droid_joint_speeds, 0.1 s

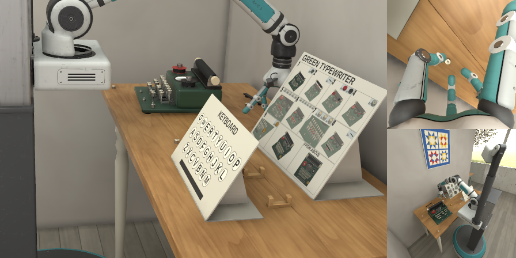R joints -1 54 74 0 53 -83, 713 11 43, -1 0 -100, 10 99 0, 45, tips 0 -31 147, 111 -36 131, 17 25 146, -18 25 147, -109 -35 133. Torso joints 669. Base. Camera -42 -1616 580, 27 91 -33, 96 -26 7

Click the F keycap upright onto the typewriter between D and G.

[0.02, 0.05, -0.04, 0.01, -0.06, -0.04, 0.72, 0.000, 0.000, 0.000, 0.000, 0.000, 0.000, 0.000, 0.000, 0.000, 0.000, 0.000, 0.000, 0.000, 0.000, 0.000, 0.001, 0.000, 0.000, 0.00]
